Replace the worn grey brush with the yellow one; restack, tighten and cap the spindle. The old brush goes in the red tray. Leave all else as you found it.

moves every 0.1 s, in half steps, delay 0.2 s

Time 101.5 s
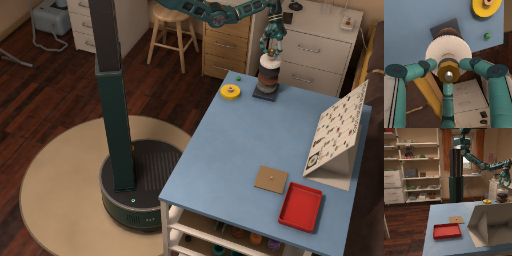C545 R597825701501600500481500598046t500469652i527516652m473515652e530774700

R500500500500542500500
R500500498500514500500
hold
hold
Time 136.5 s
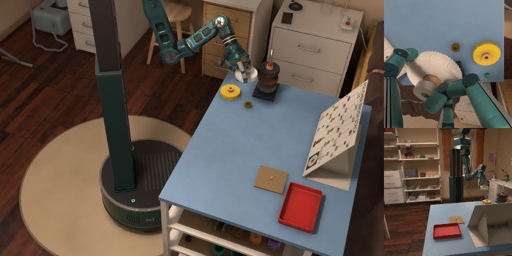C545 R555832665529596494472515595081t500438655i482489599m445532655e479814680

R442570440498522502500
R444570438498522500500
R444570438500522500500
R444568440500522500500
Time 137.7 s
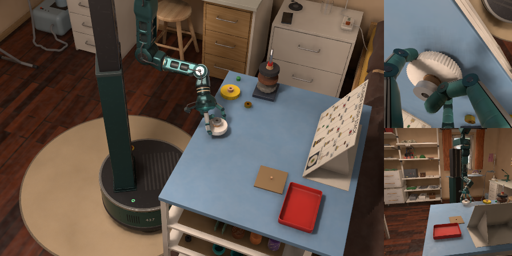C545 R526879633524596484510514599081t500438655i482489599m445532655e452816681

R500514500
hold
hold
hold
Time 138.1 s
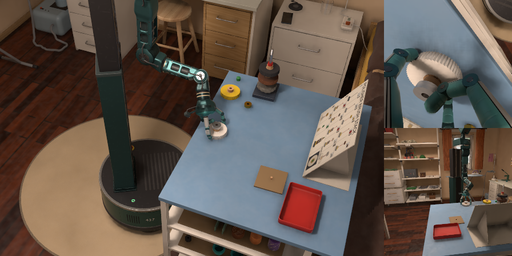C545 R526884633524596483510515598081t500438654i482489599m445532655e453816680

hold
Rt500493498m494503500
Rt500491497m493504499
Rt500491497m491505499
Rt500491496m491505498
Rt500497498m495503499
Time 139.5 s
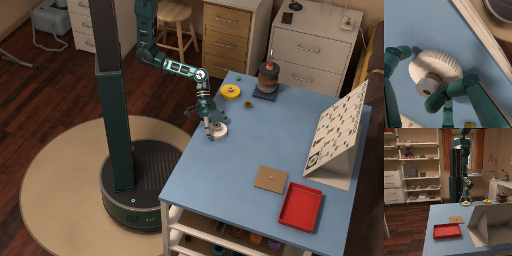C545 R526882633524596483510515598096t500428652i482489599m435538653e453816680

R517434531500490500500
R531446549500482500500
R542456565500476500500
R550458578502472500500
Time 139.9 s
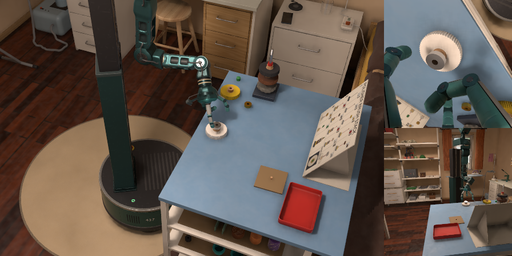C545 R529866639526595485502515599096t500428652i482489599m435538653e451816680

R554460584502470500500
R554462584502470500500
R554462584502470500500
R556460584502470500500
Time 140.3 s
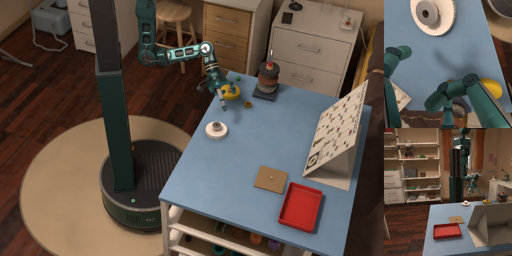C545 R539857655528596490484515597096t500428652i482489599m435538653e454816678

R556462582500470500500
R556462582500470500500
R556462582502470500500
R554460580502470500500
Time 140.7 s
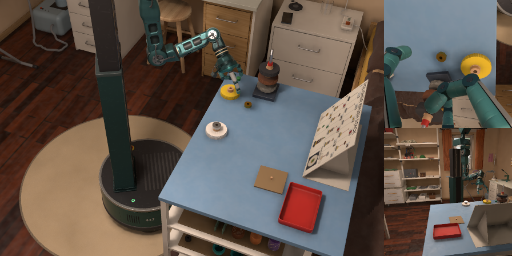C545 R552847675529596497459516590096t500428652i482489599m435538653e467816680

R550464576502472500500
R546468567502476500500
R533478547502484500500
R519486529500490500500
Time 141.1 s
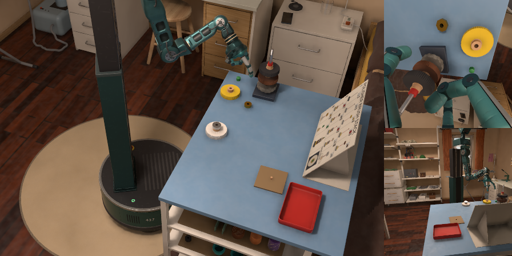C545 R562840690529596503443515581096t500428652i482489599m435538653e476815683

R508496512
hold
hold
R502502500
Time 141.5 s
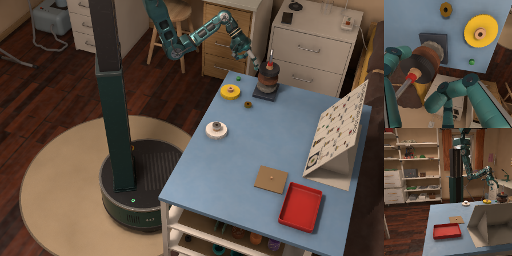C545 R566837696528596504438515577096t500428652i482489599m435538653e482813686

R504502500
R520504503
R542506507
R568506512
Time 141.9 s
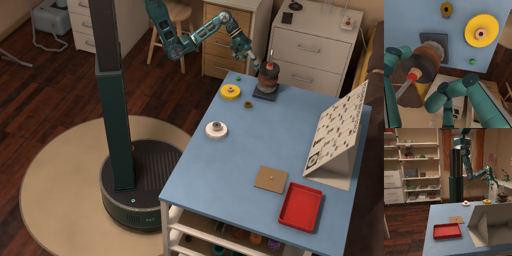C545 R568837696529596505438515577096t500428652i482489599m435538653e484813687

R584508514
R582516514
R566524510
R540542505
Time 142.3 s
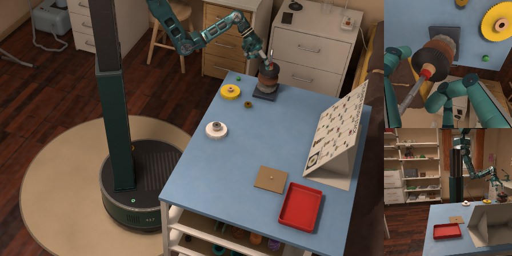C545 R582838699528596505438514577096t500428652i482489599m435538653e493809689

R518558503
R504554502
R500540500
R500522500
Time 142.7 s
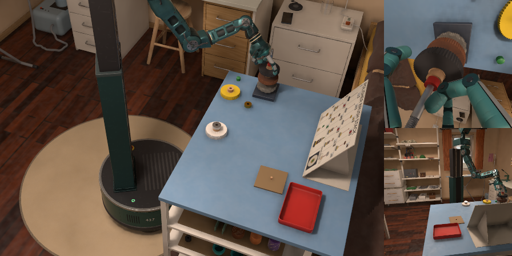C545 R589849700528596505438514577096t500428652i482489599m435538653e500805691

hold
hold
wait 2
Rt500508501m510494502
Rt500515503m514492503
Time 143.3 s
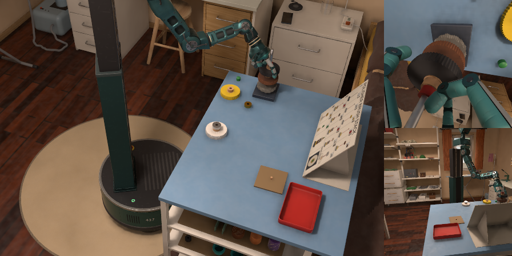C545 R589851700529596505438515577096t500428652i482489599m435538653e499806691

Rt500514502m514492502
Rt500511501m511494501
Rt500509500m514492501
Rt500510501
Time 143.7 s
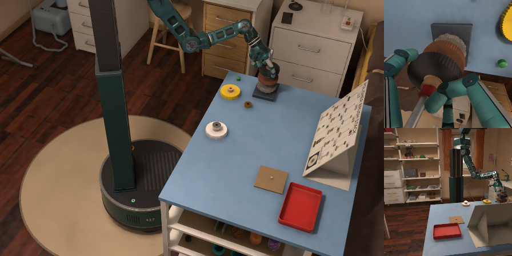C545 R589851700529596505438515577082t500439654i482489599m444532655e499806691

hold
hold
Rt500510500
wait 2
R500490500
R500472500
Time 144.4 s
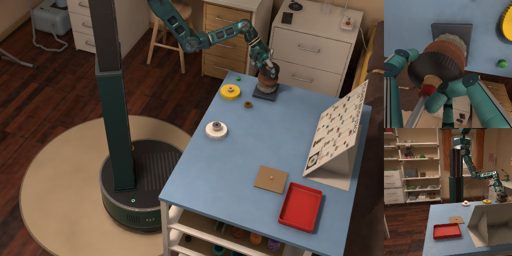C545 R589851700529596505438515577081t500439655i482489599m444532655e499806691

R500446500
R498426500
R498414500
R500414500
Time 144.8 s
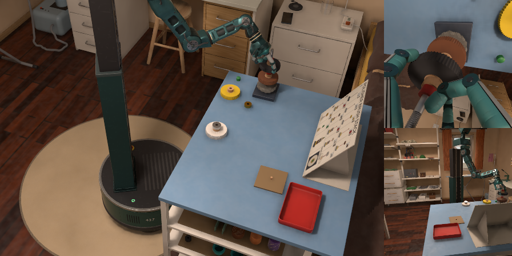C545 R589842700529596505438515577081t500439655i482489599m444532655e500805691

R500414500
R500414500
R500420496
R500432488
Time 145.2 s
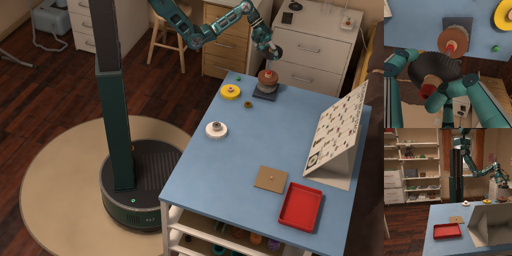C545 R589821700529596505438515577081t500439655i482489599m444532655e506801693

R501456468500504500500
R504482444500506500500
R504506420500510500500
R505524408500512500500
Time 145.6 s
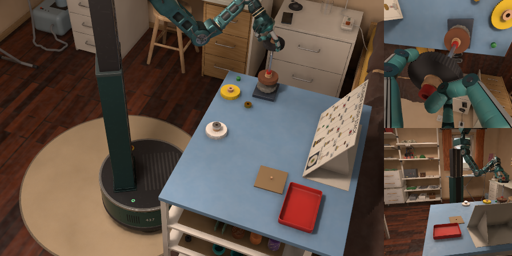C545 R589811695529596504440515578081t500439655i482489599m444532655e510798693

R505546410500512500500
R502566418500512500500
R502584438500514498500
R501596458500514498500
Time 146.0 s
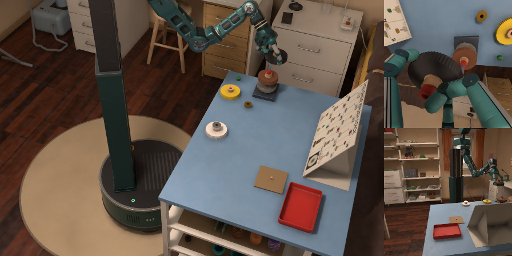C545 R590820674528596502447514584081t500439655i482489599m444532655e508801683

R501602470498512500500
R501604474498512500500
R501604474500512498500
R501604474500512498500
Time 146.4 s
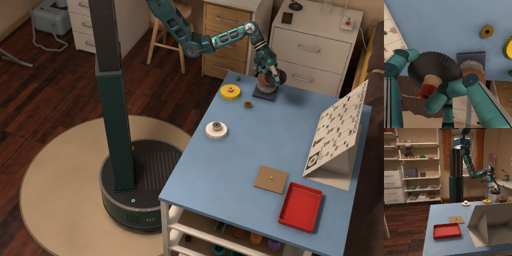C545 R591841666528596499456514588081t500439655i482489599m444532655e502805680

R501604474500510498500
R503602478500510498500
R502598484498508498500
R502590492498504500500
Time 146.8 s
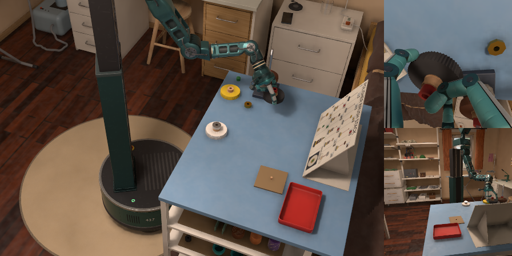C545 R591861661529596497462514591081t500439655i482489599m444532655e502805678

R502580498
R502568500
R502550500
R502530500
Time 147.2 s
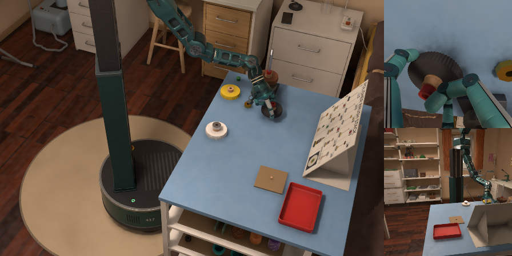C545 R591881659528596496465514592081t500439655i482489599m444532655e509801678

R502514500
hold
hold
R502504500
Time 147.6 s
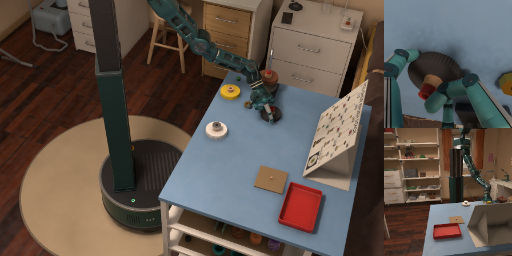C545 R591884659529596496465514592081t500439655i482489599m444532655e512799678

hold
R502506500
hold
hold
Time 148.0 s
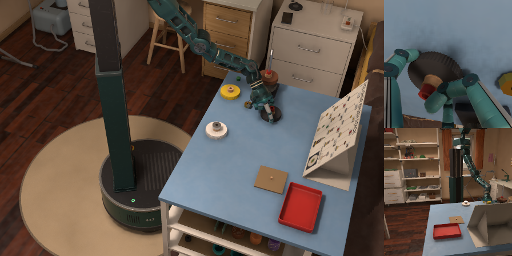C545 R591884659529596496465515592081t500439655i482489599m444532655e512799678

Rt500494498m494504500
Rt500491497m493504499
Rt500491497m491505499
R504506500t500491496m491505498
Rt500497498m496502498
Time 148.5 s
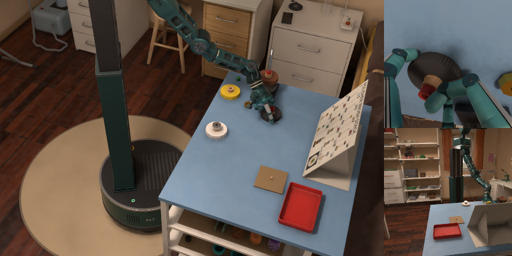C545 R591884659529596496465515592089t500433653i482489599m439535655e512799678

Rt500501500
Rt500504501m501499499
Rt500502501
Rt500499501
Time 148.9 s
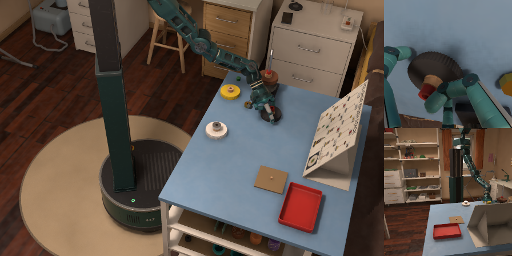C545 R591885659529596496465515592095t500430651i482489599m435538653e512798678

hold
hold
R502488500
R502468500
R502444500
